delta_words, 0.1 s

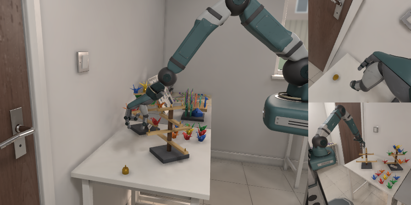R -65 316 904, -3 100 -8, -98 -1 22, 25, tips 16 19 124, 15 74 125, 6 43 74. Base. Camera 506, 1 23 97, 100 -3 0

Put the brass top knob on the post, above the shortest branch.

R left 21 down 56 near 21 tipaway 2 ccw 5 tipright 1 close 1t500500500i500500500m500500500 B500500500
